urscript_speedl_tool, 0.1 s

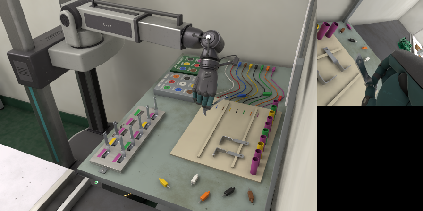R 122 601 814, -11 99 -9, -22 -11 -97, 0, tips 17 41 103, 20 52 102, 7 33 70, -8 29 64, -17 31 56. Base. Camera 1517, -4 57 82, 100 7 0

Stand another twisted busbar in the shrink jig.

speedl(in_tool([-0.085, 0.072, -0.022, 0.05, 0.63, 0.32]), a=5)
rq_move(255)
set_thumb([0.000, 0.000, 0.000])
set_index([0.000, 0.000, 0.000])
set_middle([0.000, 0.000, 0.000])
set_ring([0.000, 0.000, 0.000])
set_little([0.000, 0.000, 0.000])
set_base([0.000, 0.000, 0.00])
